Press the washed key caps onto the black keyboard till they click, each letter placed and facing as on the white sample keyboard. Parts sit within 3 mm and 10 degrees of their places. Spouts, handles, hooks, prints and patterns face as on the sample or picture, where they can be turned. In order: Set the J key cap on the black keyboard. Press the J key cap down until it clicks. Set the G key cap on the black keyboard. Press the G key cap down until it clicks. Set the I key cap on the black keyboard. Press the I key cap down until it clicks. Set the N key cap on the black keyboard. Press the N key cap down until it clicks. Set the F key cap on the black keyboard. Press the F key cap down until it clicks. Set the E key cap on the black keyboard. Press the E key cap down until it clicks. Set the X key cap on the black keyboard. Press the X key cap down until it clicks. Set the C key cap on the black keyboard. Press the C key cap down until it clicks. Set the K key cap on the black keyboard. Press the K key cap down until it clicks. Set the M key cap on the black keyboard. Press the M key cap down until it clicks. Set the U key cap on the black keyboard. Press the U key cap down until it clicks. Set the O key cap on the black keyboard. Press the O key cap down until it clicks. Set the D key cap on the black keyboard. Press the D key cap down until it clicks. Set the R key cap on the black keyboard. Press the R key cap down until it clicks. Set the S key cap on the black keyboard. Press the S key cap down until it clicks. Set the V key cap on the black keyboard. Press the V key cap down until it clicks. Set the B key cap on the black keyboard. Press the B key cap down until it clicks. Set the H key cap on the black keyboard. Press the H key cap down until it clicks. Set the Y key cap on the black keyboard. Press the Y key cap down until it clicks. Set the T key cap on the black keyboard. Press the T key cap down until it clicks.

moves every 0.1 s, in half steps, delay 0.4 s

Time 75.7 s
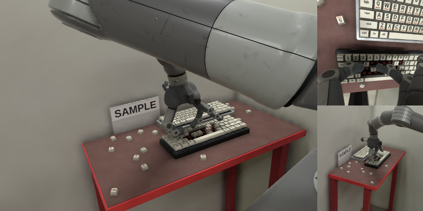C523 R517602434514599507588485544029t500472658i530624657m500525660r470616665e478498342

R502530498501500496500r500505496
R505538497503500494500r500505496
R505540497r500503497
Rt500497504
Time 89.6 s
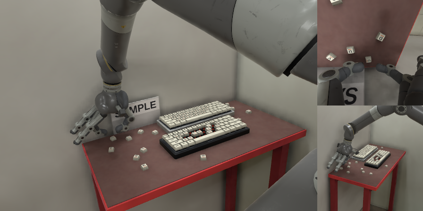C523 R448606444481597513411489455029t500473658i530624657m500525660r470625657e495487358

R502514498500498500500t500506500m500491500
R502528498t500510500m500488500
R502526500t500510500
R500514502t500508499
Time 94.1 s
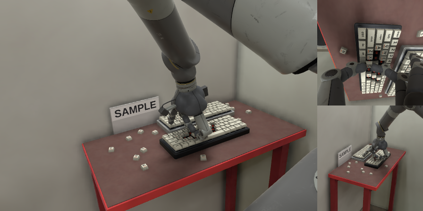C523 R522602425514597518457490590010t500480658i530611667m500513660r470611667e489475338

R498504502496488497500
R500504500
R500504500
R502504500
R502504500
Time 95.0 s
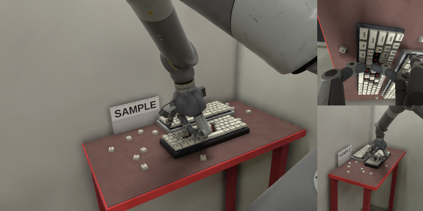C523 R521603426515597517450493586010t500480658i530611667m500513660r470611667e490475339

Rt500499500m500501500
Rt500497500m500502500
Rt500496500m500504500
R500500500500500502500t500494501m500505500
R500496500500500510500t500490502i500506495m500510500r500507495
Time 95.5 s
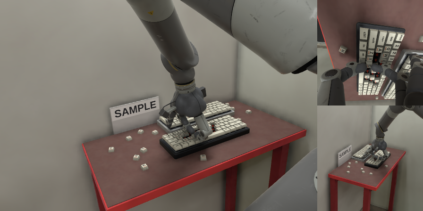C523 R521604426515597517450493586010t500480658i530612667m500513660r470611667e490475339

R502494502501498518500t500490502i500510492m500509500r500510493
R504494503502498521500t500491502i500511492r500510493
R502494502501498516500t500494501i500508494r500507494
R498496502501498508500t500496500r500504496
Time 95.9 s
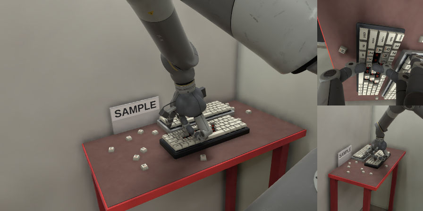C523 R521604426514598517450492586016t500477658i530612667m500516660r470611667e490475340

Rt500502499i500501499r500503497
R500500500t500506499
hold
R500500502i500501499
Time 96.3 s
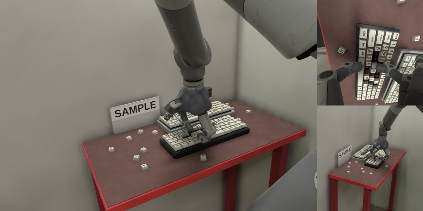C523 R521602426501598518450485586034t500467659i530623658m500525660r470621660e500467344

R492500513
R486500522
R488502522
R491504515
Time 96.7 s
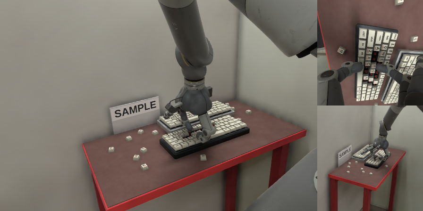C523 R521602426500598518450485585031t500471658i530624658m500525660r470624657e501467345

R497510506502500502500
R500520500t500501500e499508508
R500530498504500503500
R500540498t500499502
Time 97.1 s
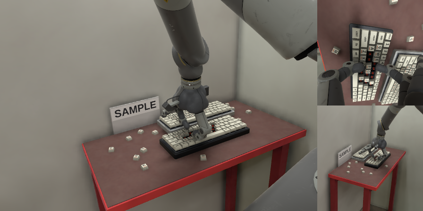C523 R519603430500598518450485585030t500472658i530625657m500525660r470624657e500469346

R500542498506500503500t500498503
hold
R497502506500500500500t500495506m500499500
Rt500494507
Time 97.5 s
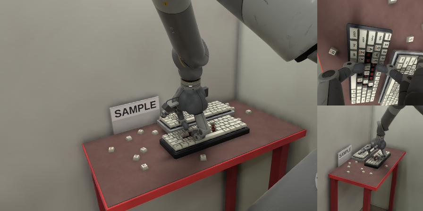C523 R519604430500598518450484585027t500475656i530625657m500525660r470624657e499470347

Rt500494506
hold
Rt500495504
R500506500
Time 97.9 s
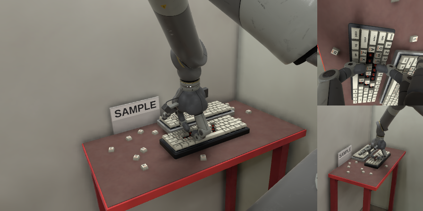C523 R519604430503599514451489586026t500476656i530625657m500525660r470624657e497472347

hold
R500504498t500495503
hold
R500502498m500501500
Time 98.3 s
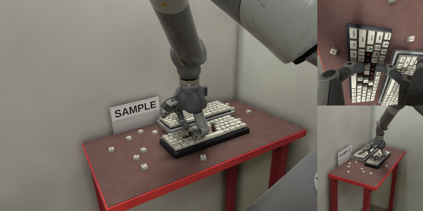C523 R519603431501599516451486586027t500474658i530625657m500524660r470624657e498471347

R500502498502498502500t500495502
R500500498
R499494496
R495484495t500497501
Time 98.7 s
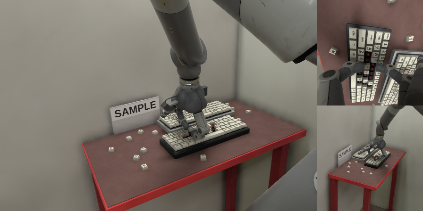C523 R518603431501599517451486586028t500473659i530625657m500524660r470624657e499471347

R477480482498500502500t500501499
R454482461496500501500t500503498
R439490446494502501500e472494450
R430496440492502501500e469498448
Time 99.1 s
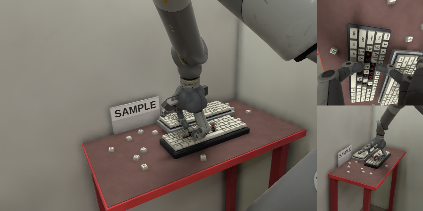C523 R518602431500599517450485586032t500470660i530625657m500525660r470624657e500470346

R426500440492500501500t500502499e473500448
R428500440492500501500e477500449
R428502438491502502500e478500451
R426504438491502502500
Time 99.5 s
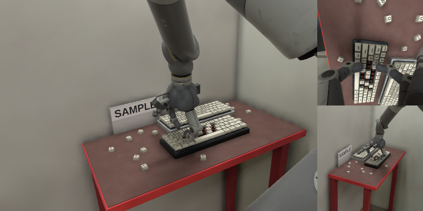C523 R510599423499599515451487586031t500471659i530625657m500525660r470624657e497467338

R433512443
R445522453494500501500
R465530469
R482534487
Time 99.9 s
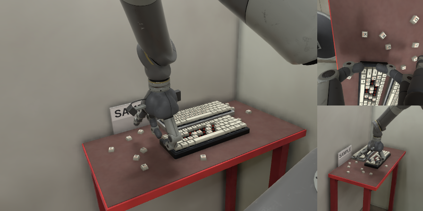C523 R493599409498600509452491587029t500473658i530625657m500525660r470624657e491467327

R491526494
R498512500
R500504500
hold
